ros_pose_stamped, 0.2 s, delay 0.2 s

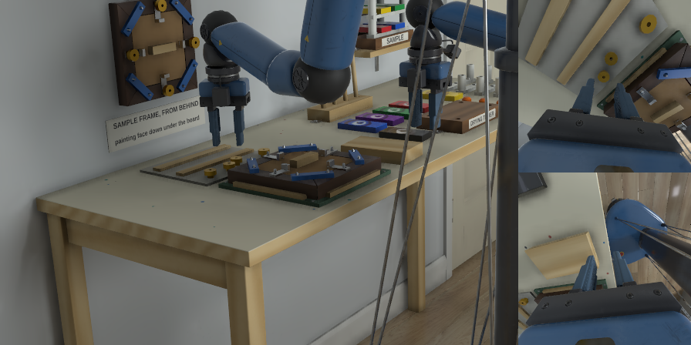R 239 -140 85, 0 0 -100, -99 -17 0, 32. L 495 174 74, 0 0 -100, -77 -64 0, 38. Base. Camera -863 1221 500, 74 -61 -28, -65 -76 -6
right_pose: {position: {x: 0.2392, y: -0.1397, z: 0.0851}, orientation: {x: 0.764, y: -0.645, z: 0.001, w: 0.001}}
right_gripper: {position: 0.0320}
left_pose: {position: {x: 0.4954, y: 0.1738, z: 0.0742}, orientation: {x: 0.906, y: -0.423, z: 0.001, w: 0.001}}
left_gripper: {position: 0.0380}
base: {forward: 0.0000, left: 0.0000, turn_left: 0.000}

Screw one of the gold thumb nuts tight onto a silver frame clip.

right_pose: {position: {x: 0.2395, y: -0.1398, z: 0.0854}, orientation: {x: 0.764, y: -0.645, z: 0.001, w: 0.001}}
left_pose: {position: {x: 0.4954, y: 0.1735, z: 0.0714}, orientation: {x: 0.906, y: -0.423, z: 0.001, w: 0.001}}
